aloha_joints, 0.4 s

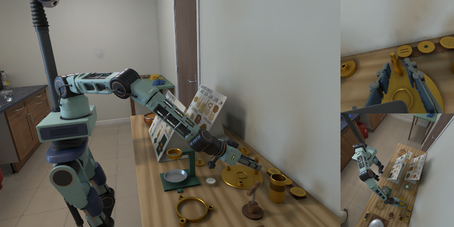R joints 46 80 18 55 76 27 -119, 766 -370 58, 84 8 -54, 9 -100 0, 36. Torso joints 436. Base. Camera 290 -1101 565, 17 93 -31, 98 -20 -6
[0.810, 1.399, 0.314, 0.959, 1.319, 0.468, -2.085, 0.26, 0.436, 0.000, 0.000, 0.000]

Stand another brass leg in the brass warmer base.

[0.805, 1.265, 0.288, 1.051, 1.281, 0.476, -1.998, 0.26, 0.436, 0.000, 0.000, 0.000]
